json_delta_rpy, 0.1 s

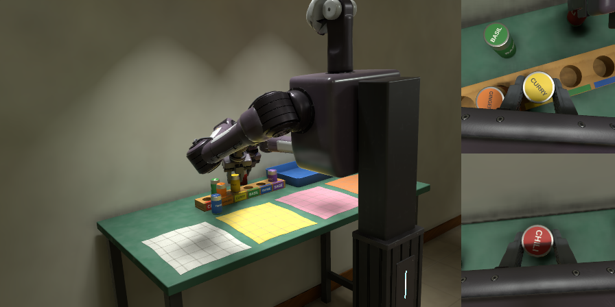R 749 -126 875, 50 -1 -87, -1 -100 0, 39. L 622 2 906, 47 -17 -86, -35 -94 0, 39. Base. Camera -772 928 1412, 81 -53 -23, -56 -83 -6

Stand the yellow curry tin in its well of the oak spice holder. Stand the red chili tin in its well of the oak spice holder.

{"right": {"grip": 0.30}, "left": {"position": {"x": -0.4, "y": -0.8, "z": -2.1}, "grip": 0.30}}
